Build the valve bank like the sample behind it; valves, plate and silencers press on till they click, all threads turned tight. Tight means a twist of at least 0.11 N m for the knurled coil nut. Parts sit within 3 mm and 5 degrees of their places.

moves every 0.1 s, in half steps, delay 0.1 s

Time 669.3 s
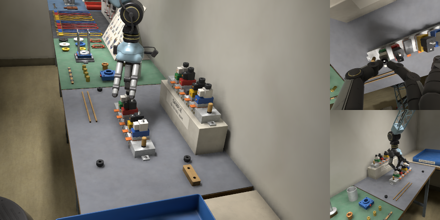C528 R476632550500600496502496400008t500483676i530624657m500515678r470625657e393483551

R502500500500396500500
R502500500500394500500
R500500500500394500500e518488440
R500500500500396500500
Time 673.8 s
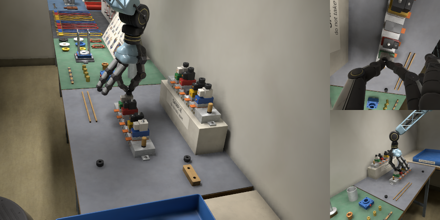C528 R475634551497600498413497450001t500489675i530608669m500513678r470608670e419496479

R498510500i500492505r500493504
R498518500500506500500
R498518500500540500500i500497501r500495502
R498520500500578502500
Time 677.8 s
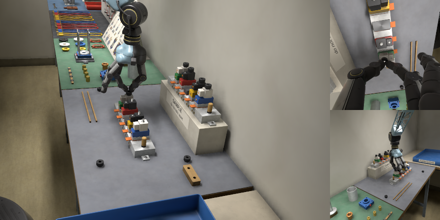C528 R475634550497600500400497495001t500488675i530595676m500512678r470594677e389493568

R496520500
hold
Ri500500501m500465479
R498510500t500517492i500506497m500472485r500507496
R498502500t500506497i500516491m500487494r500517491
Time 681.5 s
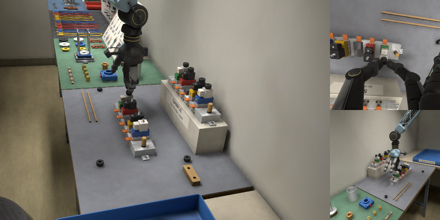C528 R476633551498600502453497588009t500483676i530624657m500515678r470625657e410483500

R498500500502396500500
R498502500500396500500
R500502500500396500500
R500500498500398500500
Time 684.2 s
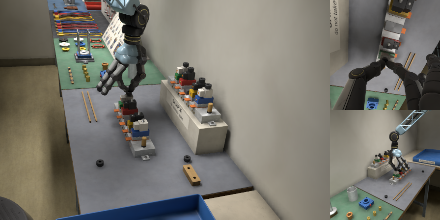C528 R475634551497600498413497450000t500489676i530611667m500513679r470609670e419495480

Ri500492505r500498501
R498512500i500492504r500495503
R498520500500504500500i500491504r500494503
R498522500500538500500
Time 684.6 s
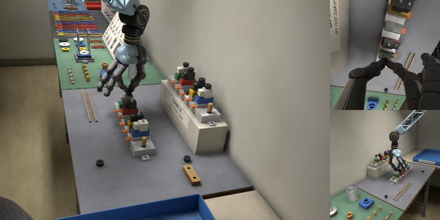C528 R475634551497600498413497450000t500489676i530601673m500513679r470606671e419495481

R498522500500578502500r500496502
R498522500500600502500r500495502
R498522500500604502500
R496522501500606502500r500496502e491486539
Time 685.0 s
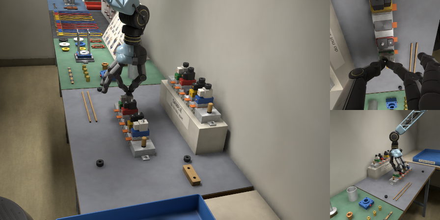C528 R476634551497600500400497492000t500489676i530595676m500513679r470600674e417491486

R496522501500606502500r500497501
R498522502500606502500
R498522504500606502500
R498522504502606502500
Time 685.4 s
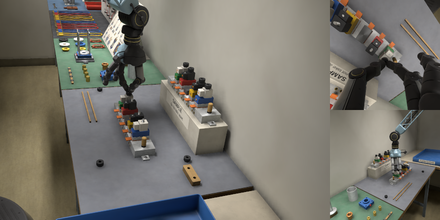C528 R476634550498600502421497561000t500489676i530595676m500513679r470595676e413487494

R498522504502606500500
R498522504500606502500
R498522504500606502500
R500522504502606500500
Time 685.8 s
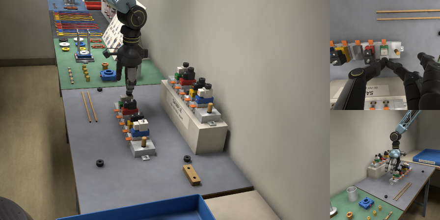C528 R476634550500600503484497599000t500489676i530595676m500513679r470594676e409482504

R500522504502604500500
R500522504502604500500
R500522504502606500500
R500522504502606500500
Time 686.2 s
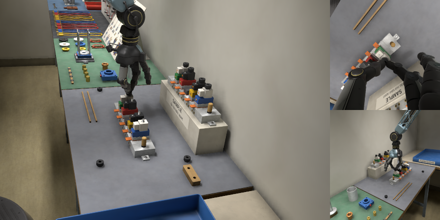C528 R476634550502600502555497583000t500489676i530595676m500513679r470594676e404480515

R501524504502606500500
R501524504500606500500
R501524504500606500500
R502524502500606498500
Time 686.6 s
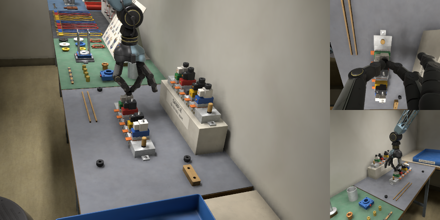C528 R476634550503600500597497524000t500489676i530595676m500513679r470594676e401479526

R500524502500606498500
R502524502500606498500
R502524502500606500500
R502524500500608500500
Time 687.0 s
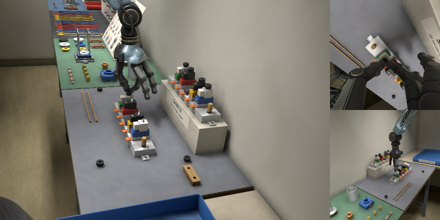C528 R476634550503600498587497451000t500489675i530595676m500513679r470594676e397480538

R500524500498594500500
R500522500498574498500
R500522500498558500500
R500522500500554500500
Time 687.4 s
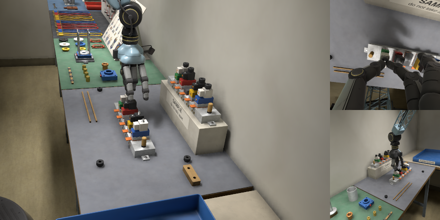C528 R475634550502600497540497408000t500489675i530595676m500513679r470594676e394483547

R500522500500554500500
R500522500498554500500e505518527
R500522500498554500500e505520527
R500522500500554500500
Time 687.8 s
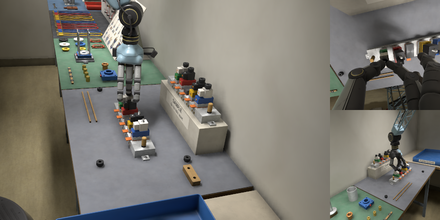C528 R475634550501600497503497400000t500489675i530595676m500513679r470594676e393485552

R500522498500554500500
R498522500500554502500
R498522500498554502500
R498522500498556502500
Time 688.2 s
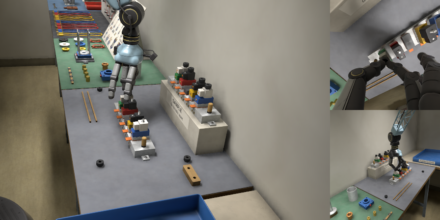C528 R475634550499600497466497406000t500489675i530595676m500513679r470594676e392487557

R498522500500556500500
R498522500500554500500
R498522500500554502500
R498522500500554502500
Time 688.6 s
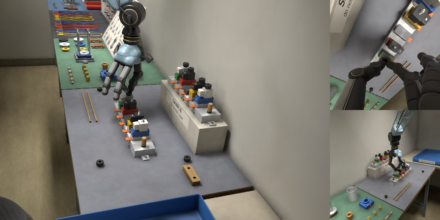C528 R475634550499600498433498426000t500489675i530595676m500513679r470594676e391489562

R496522500500554502500
R496522500500554502500
R496522500498556502500
R496522500498556502500
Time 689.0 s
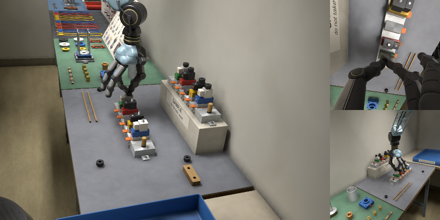C528 R475634550498600499411497455000t500489675i530595676m500513679r470594676e390492566

R496522500500546502500
R496522498500532502500
R502500500500500500500
hold
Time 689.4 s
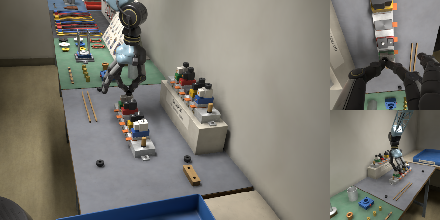C528 R475634550498600500401498484000t500489675i530595676m500512678r470594676e389494570

hold
hold
hold
hold
